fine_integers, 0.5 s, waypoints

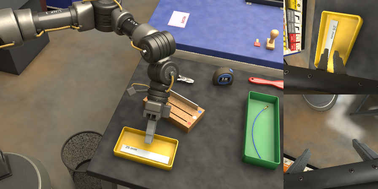R 453 63 1143, 0 0 -100, 0 100 0, 110. L 456 608 887, 46 -45 -76, -54 54 -64, 14. Camera 904 335 1622, -61 33 -72, 47 88 1
45306,6307,114267,-8,-31409,15,11000,45591,60845,88681,-10417,25166,-9173,1405

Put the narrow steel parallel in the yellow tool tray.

45291,6292,114277,-7,-31414,11,11000,44869,61402,97648,-10487,25199,-9209,5490
